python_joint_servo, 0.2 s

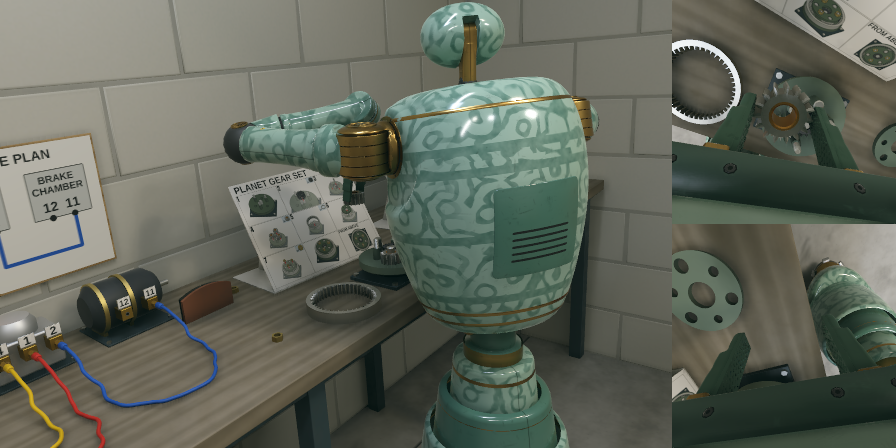R joints 86 52 -81 133 -135 116 106, 363 -193 150, 0 0 -100, -90 -43 0, 72. L joints 100 42 -79 139 141 -133 5, 348 169 232, 15 12 -98, 64 -77 0, 54. Torso joints 303. Base. Camera -945 634 557, 91 -29 -28, -33 -94 -9
right.servo_j([1.503, 0.910, -1.416, 2.321, -2.356, 2.026, 1.848])
right.gripper.move(0.072)
left.servo_j([1.754, 0.738, -1.375, 2.421, 2.466, -2.319, 0.080])
left.gripper.move(0.054)
torso.move(0.303)
base.move(0.000, 0.000, 0.000)

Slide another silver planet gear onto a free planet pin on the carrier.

right.servo_j([1.498, 0.909, -1.417, 2.319, -2.358, 2.022, 1.849])
left.servo_j([1.659, 0.584, -1.390, 2.395, 2.370, -2.335, 0.118])
left.gripper.move(0.044)
torso.move(0.304)
